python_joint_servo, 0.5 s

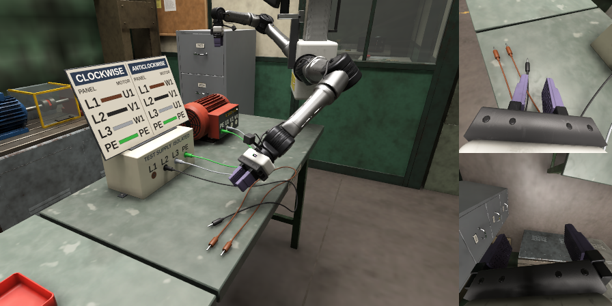R joints 134 42 -118 83 -60 97 -145, 541 -304 1253, 0 0 -100, 0 100 0, 94. L joints 46 105 -87 74 -24 -2 -43, 302 894 957, 64 54 -54, 62 -78 -4, 28. Torso joints 316. Camera 238 1609 1374, 11 -90 -41, -99 -12 0
right.servo_j([2.338, 0.738, -2.067, 1.455, -1.040, 1.699, -2.531])
right.gripper.move(0.094)
left.servo_j([0.796, 1.833, -1.519, 1.285, -0.425, -0.028, -0.742])
left.gripper.move(0.028)
torso.move(0.316)

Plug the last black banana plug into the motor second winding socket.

left.servo_j([0.661, 1.768, -1.461, 1.205, -0.331, -0.096, -0.682])
